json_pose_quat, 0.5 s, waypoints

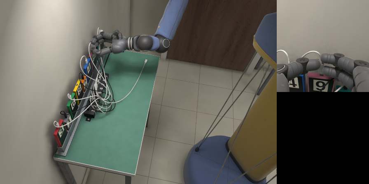R 671 -631 1005, 84 -51 -19, -52 -85 0, 1, tips 0 -17 159, 15 4 159, -15 10 161. Base. Camera 896 324 1889, -28 -54 -79, -91 41 4
{"arm": {"position": [0.671, -0.631, 1.005], "rotation": [0.174, 0.744, -0.209, 0.610], "gripper": 0.001, "thumb": [0.000, -0.017, 0.159], "index": [0.015, 0.004, 0.159], "middle": [-0.015, 0.010, 0.161]}, "base": [0.000, 0.000, 0.000]}

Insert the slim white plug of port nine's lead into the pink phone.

{"arm": {"position": [0.669, -0.636, 0.994], "rotation": [0.135, 0.726, -0.236, 0.631], "gripper": 0.000, "thumb": [0.000, -0.011, 0.155], "index": [0.015, 0.001, 0.157], "middle": [-0.015, 0.003, 0.158]}}
